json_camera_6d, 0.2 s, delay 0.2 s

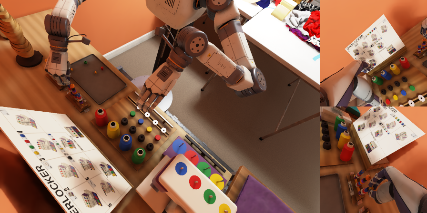R -416 -116 730, -22 49 85, -4 86 -50, 5, tips 15 35 124, 23 55 126, 6 55 125, -10 43 58, -21 41 52. L -31 -40 578, -22 48 85, 65 -57 50, 96, tips 15 12 123, 21 -106 124, 4 -106 125, -13 -107 122, -28 -104 102. Base. Camera 1550, 22 -48 -85
{"right": {"position": [-0.416, -0.116, 0.730], "rotation": [0.975, 0.142, 0.169, -0.038, 0.862, -0.505], "gripper": 0.005, "thumb": [0.015, 0.035, 0.124], "index": [0.023, 0.055, 0.126], "middle": [0.006, 0.055, 0.125], "ring": [-0.010, 0.043, 0.058], "little": [-0.021, 0.041, 0.052]}, "left": {"position": [-0.031, -0.040, 0.578], "rotation": [-0.727, -0.660, 0.189, 0.650, -0.574, 0.497], "gripper": 0.096, "thumb": [0.015, 0.012, 0.123], "index": [0.021, -0.106, 0.124], "middle": [0.004, -0.106, 0.125], "ring": [-0.013, -0.107, 0.122], "little": [-0.028, -0.104, 0.102]}, "base": [0.000, 0.000, 0.000]}

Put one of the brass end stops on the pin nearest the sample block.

{"right": {"position": [-0.417, -0.112, 0.736], "rotation": [0.975, 0.141, 0.169, -0.038, 0.863, -0.505], "gripper": 0.000, "thumb": [0.016, 0.043, 0.122], "index": [0.022, 0.051, 0.124], "middle": [0.006, 0.053, 0.124], "ring": [-0.010, 0.043, 0.057], "little": [-0.021, 0.041, 0.052]}, "left": {"position": [-0.031, -0.040, 0.578], "rotation": [-0.727, -0.660, 0.189, 0.650, -0.574, 0.497], "gripper": 0.096, "thumb": [0.015, 0.012, 0.123], "index": [0.021, -0.106, 0.124], "middle": [0.004, -0.106, 0.125], "ring": [-0.013, -0.107, 0.122], "little": [-0.028, -0.104, 0.102]}, "base": [0.000, 0.000, 0.000]}
